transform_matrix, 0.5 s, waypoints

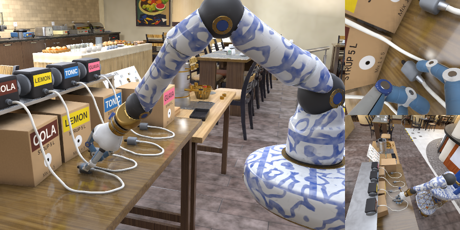R 683 134 850, 70 2 -71, -71 -1 -70, 49, tips 0 29 102, 30 17 147, -30 18 147. Base. Camera 102 902 1252, 36 -89 -28, -93 -37 0
matrix: 0.023 -0.711 0.703 0.683 -1.000 -0.011 0.021 0.134 -0.007 -0.703 -0.711 0.850; gripper: 0.049; thumb: 0.000 0.029 0.102; index: 0.030 0.017 0.147; middle: -0.030 0.018 0.147
base: 0.000 0.000 0.000

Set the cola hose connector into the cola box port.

matrix: 0.016 -0.705 0.709 0.693 -1.000 -0.002 0.020 0.134 -0.012 -0.709 -0.705 0.829; gripper: 0.048; thumb: 0.000 0.028 0.101; index: 0.030 0.018 0.147
